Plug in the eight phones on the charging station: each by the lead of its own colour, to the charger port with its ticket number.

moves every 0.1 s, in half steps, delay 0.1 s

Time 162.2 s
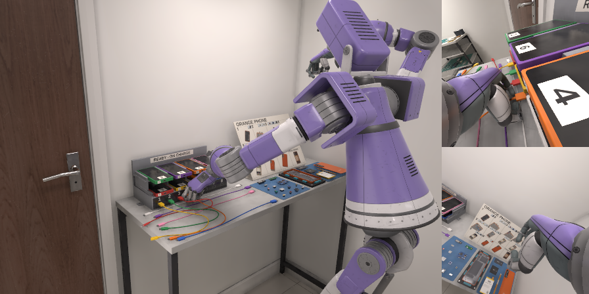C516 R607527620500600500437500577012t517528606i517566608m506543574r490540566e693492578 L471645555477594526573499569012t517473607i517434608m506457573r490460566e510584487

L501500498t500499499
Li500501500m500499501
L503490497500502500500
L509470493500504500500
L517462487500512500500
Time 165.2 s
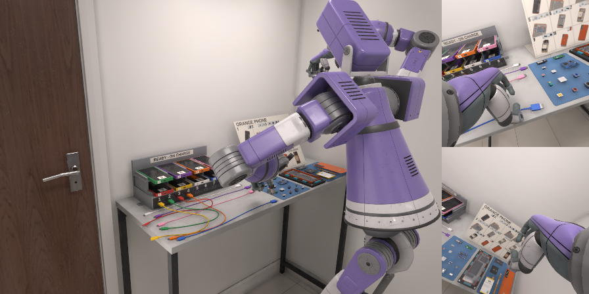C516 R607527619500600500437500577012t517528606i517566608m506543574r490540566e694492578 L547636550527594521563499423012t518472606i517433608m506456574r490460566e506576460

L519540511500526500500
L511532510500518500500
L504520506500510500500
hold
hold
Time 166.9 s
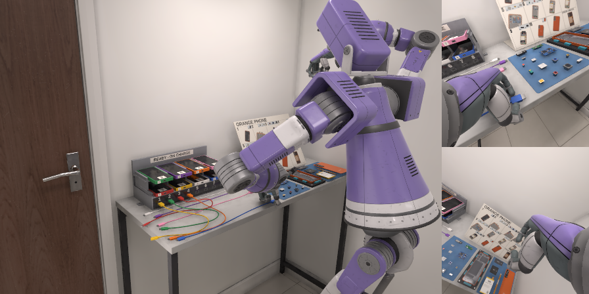C516 R607527620500600500437500577012t517528606i517566608m506543574r490540566e693492578 L554648555531594516552498414008t518470606i518437607m506456574r490460566e509583466

Li500504500
Lt500498500i500504501
L500502500t500501500i499500500
Lt500499499i500502499m500500499r500500499
Lt501496497i501504497m500500497r500500497
Lt501494497i501506497
Lm500500497r500500497
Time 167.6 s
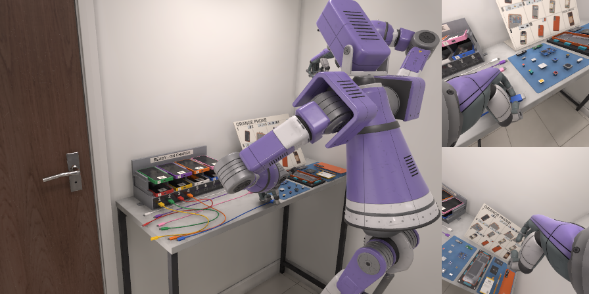C516 R607527620500600500437500577012t517528606i517566608m506543574r490540566e693492578 L554648555531594516552498414004t518467605i518440607m506456572r490460564e509583466

Lt500494498i501507498m500500497r500500497
Lm500500497
Lm500500497r500500497
Lm500500497r500499497
Lt500493497m500500497
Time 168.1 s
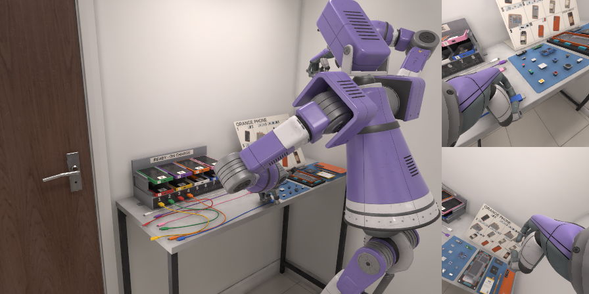C516 R607527619500600500437500577012t517528606i517566608m506543574r490540566e693492578 L554648555531594516552498414004t518467606i518440607m507456568r490460560e509583466

L497492501500498500500i502508496m500500497r500499498
L490472503500492500500t500491496i502509496m500500497r500499498
L477456511500484500500t500493497i501508496e489484507
L462456519500472500500t499496498i500506498m500499498r500499499e490486511
L451458525500464500500i501505498m500499499r500499499e495494515
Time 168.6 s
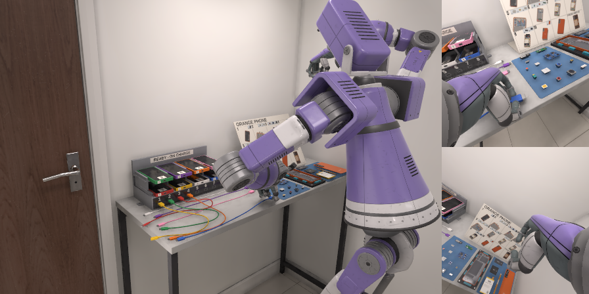C516 R607527619500600500437500577012t517528606i517566608m506543574r490540566e693492578 L550642556529594519559498419004t518467606i518440608m507456564r490458556e508580467

L448460527500462500500i501505498m500499500r500499500e496498518
L449462525500462500500m500500501e497498522
L452460523500462500500e497498527
L449458525499462502500e498498531
L450464523499462502500t501497499i501505497e498500531
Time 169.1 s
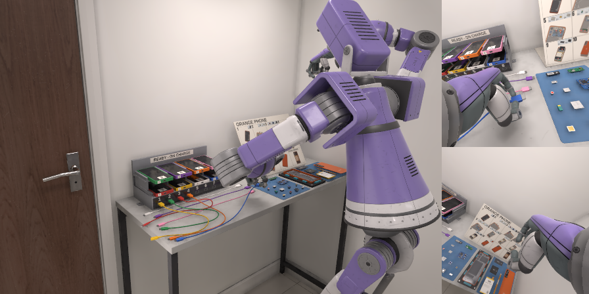C516 R607527619500600500437500577012t517528606i517566608m506543574r490540566e693492578 L535630564520594528586498448004t517467606i518440608m507455564r490457556e507580473

L449468520500462500500e498500529
L447472513500462500500e500498525
L448478503499464502500e500498519
L446484496499462502500e500498513
L444492489500462500500
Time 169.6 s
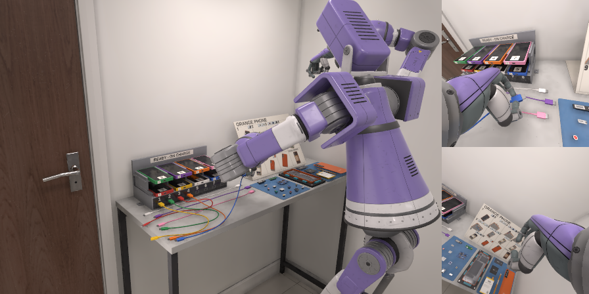C516 R607527619500600500437500577012t517528606i517566608m506543574r490540566e693492578 L520623567508594533598498482004t518467606i518440608m507455564r490457556e507579479

L445498483500462500500
L443504476500462500500
L443504474499462502500
L441502473499462502500
L443504476500462500500t500496498i501506497e498496499
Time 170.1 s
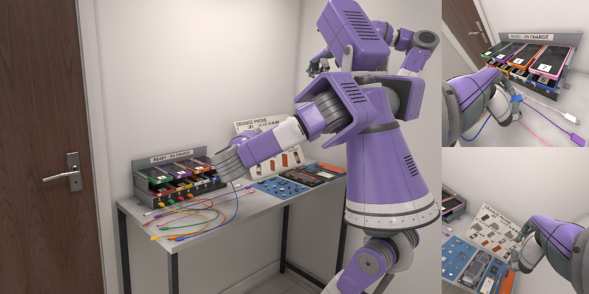C516 R607527619500600500437500577012t517528606i517566608m506543574r490540566e693492578 L504623561496594535599498517004t518467606i518440608m507455564r490457556e507580478

L441508475500462500500i501505497e497496501
L444512478499462502500e500502506
L448524484499464502500t500497499
L451540496500466500500
L456558504500468500500
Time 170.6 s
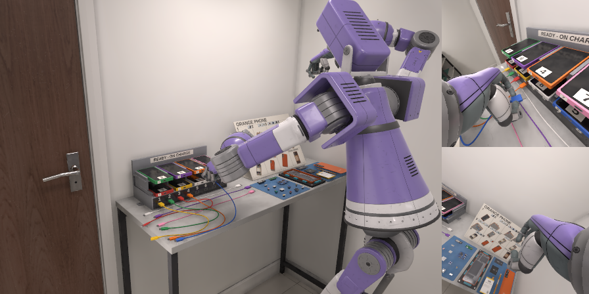C516 R607527619500600500437500577012t517528606i517566608m506543574r490540566e693492578 L490627557486594532589498546004t518467606i519440608m507455564r490457556e508581480

L466568512500474500500t500496498
L476562515499480502500t500495498i501506497
L483548513499486502500t500494497i501507496m500500499
L489532509500492500500t500493497i501508496
L495514502i502509495
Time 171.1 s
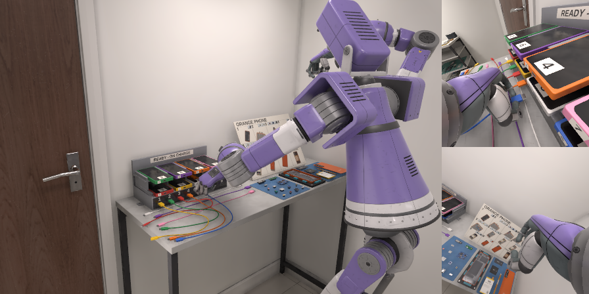C516 R607527620500600500437500577012t517528606i517566608m506543574r490540566e693492578 L482642560480594528577498563004t518467606i518440608m507455563r490457556e513587489

Lt501493497i502508496r500500499
Lt501496498i501505497
Lt501497499
L496502505502496501500m500500501r500500501
L490502511503492503500e502496518
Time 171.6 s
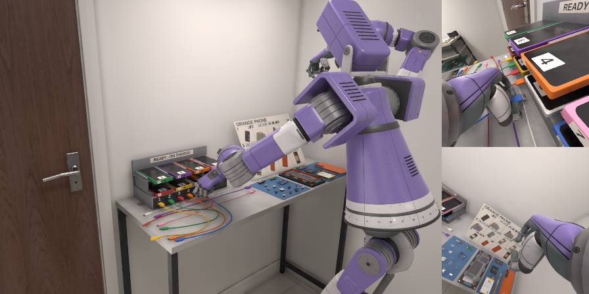C516 R607527619500600500437500577012t517528606i517566608m506543574r490540566e693492578 L481644560479594528576498565005t518468607i519441608m507455563r490457556e513587489

L488500515501494503500
L489500513500496500500
L492500510
L495498507502496501500
L496498505502494501500
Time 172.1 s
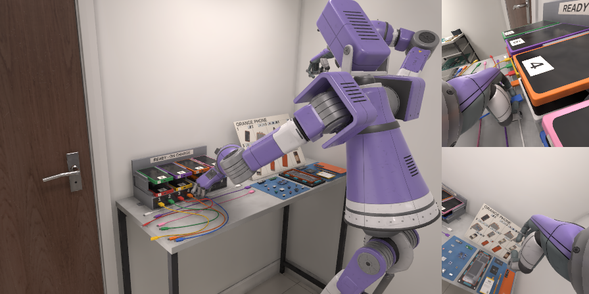C516 R607527619500600500437500577012t517528606i517566608m506543574r490540566e693492578 L479643563477593528573498568005t518468607i519441608m507455564r490457557e514587493

L497500503t500495498i501506497
Li501507497
Lt501494497i501508496m500500499r500500499
Lt501493497
Lt502487493i503513492m500500501r500500501
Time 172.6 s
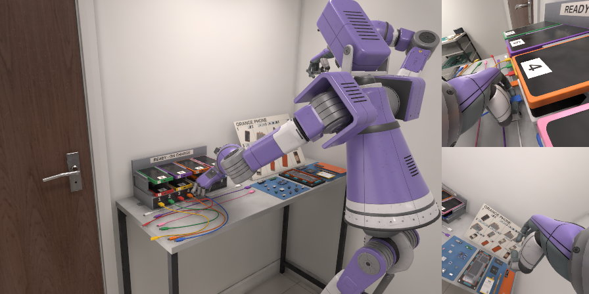C516 R607527619500600500437500577012t517528606i517566608m506543574r490540566e693492578 L479643563477593528572498569004t517467607i518441608m507455563r490457556e514587494

Lt503480489i504519487m500500501r500500501
L496500505500498500500t503479488i503520486
L497500508500496500500m500500499r500500499
L497500508500494500500i503521486
L495500509500494500500
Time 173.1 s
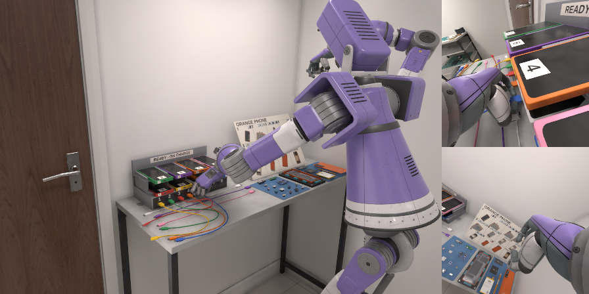C516 R607527619500600500437500577012t517528606i517566608m506543574r490540566e693492578 L479643563476593527571498571004t516467606i519440608m507455563r490457556e515587496

L492500510500494500500i504521485
L492500512500494500500
L492500512500496500500
L489498513502496501500
L490500511
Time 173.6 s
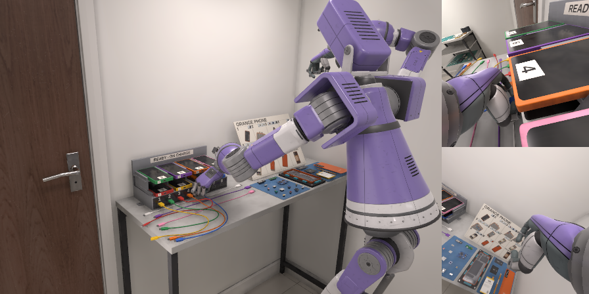C516 R607527619500600500437500577012t517528606i517566608m506543574r490540566e693492578 L478644565475593525567498574004t515466606i518440608m507455563r490457556e516586499

hold
L493498508500500500500
Lt507480489
hold
Lt504489495i502512493
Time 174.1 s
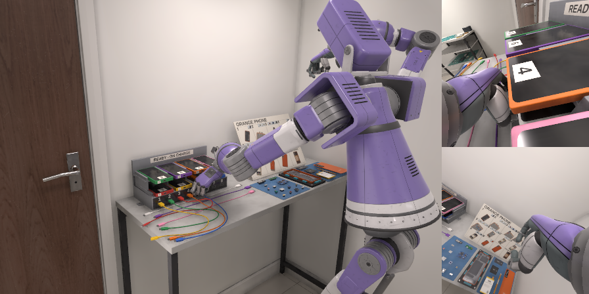C516 R607527619500600500437500577012t517528606i517566608m506543574r490540566e693492578 L477644565474593525566498575004t514466606i518440608m507455563r490457556e516586500

L495500507t499500500i500501500
L496500505500504500500t500501500i500499500
L500500500498512499500t500502500i500498500
L505502493498520499500t501503501i500498500
L510504484498520499500t501503501i500498500
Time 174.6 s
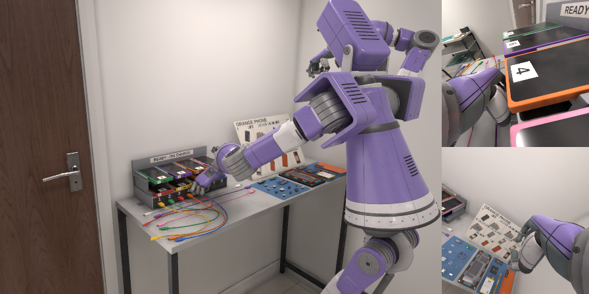C516 R607527620500600500437500577012t517528606i517566608m506543574r490540566e693492578 L478643565477594527572498569007t514469606i518438608m507455563r490457556e515586497

L516504478498516499500t500502500
L522506474t500500499i500497500
L519506477e494502475
Lt502499500m500501505r500501504
L501500498t502500500m500500506r500501505
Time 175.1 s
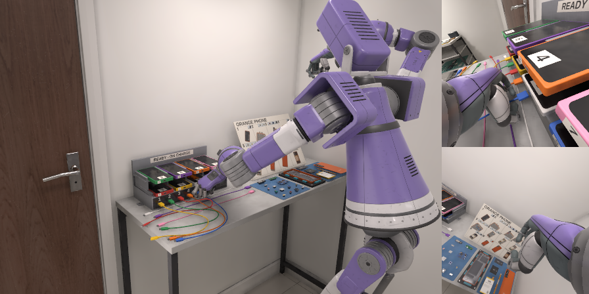C516 R607527619500600500437500577012t517528606i517566608m506543574r490540566e693492578 L482645560479594527577499564009t514470606i518436608m507456564r490458557e513587489

Lt503500500m500500506r500501505
Li500501499m500500506r500501505
Lt501495500i500506499m500501506r500501505
L499500502i500505500r500501504
Li500505500
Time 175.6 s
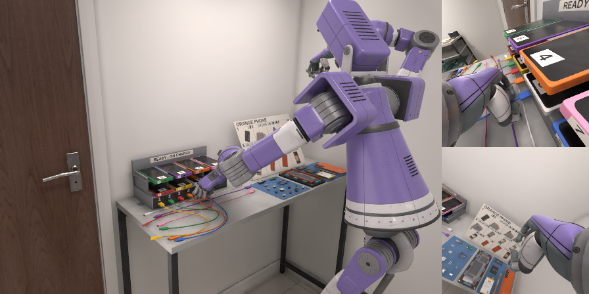C516 R607527619500600500437500577012t517528606i517566608m506543574r490540566e693492578 L482645560479594527577499564003t517466606i518440608m507457574r490460565e513587490

L497500503i500504500
hold
Lt500499500
L497500503500498500500t500501499i500501499
L495500507500494500500t501496497i501506497m500500498r500500498
